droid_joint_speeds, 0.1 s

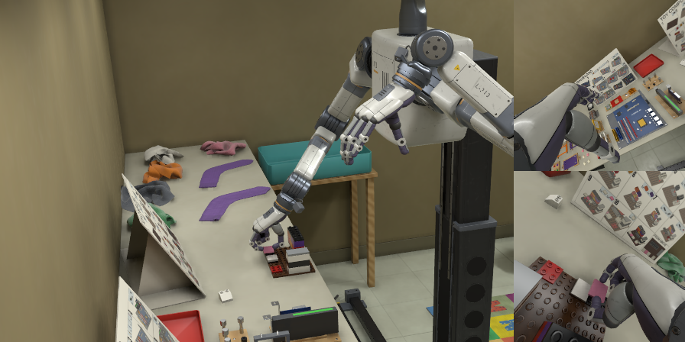R joints 15 42 -63 100 -3 -54 71, 436 -190 31, 0 0 -100, 100 1 0, 16, tips 17 25 107, 17 67 108, 6 45 63, -10 43 57, -22 42 51. L joints -45 66 90 131 92 -98 18, 310 450 537, 0 0 -100, -100 0 0, 96, tips 15 12 123, 21 -106 124, 4 -106 125, -13 -107 122, -28 -104 102. Torso joints 855. Base. Camera 715 1605 948, -14 -93 -34, -98 17 -7

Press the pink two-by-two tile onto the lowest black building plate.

[0.05, 0.03, -0.13, -0.10, -0.05, 0.10, 0.14, 0.99, 0.000, 0.000, 0.000, 0.000, 0.000, 0.000, 0.000, 0.000, 0.000, 0.000, 0.000, 0.000, 0.000, 0.000, 0.000, 0.00, 0.01, 0.01, 0.00, 0.01, -0.01, 0.01, 0.00, 0.000, 0.000, 0.000, 0.000, 0.000, 0.000, 0.000, 0.000, 0.000, 0.000, 0.000, 0.000, 0.000, 0.000, 0.000, -0.003, 0.000, 0.000, 0.00]
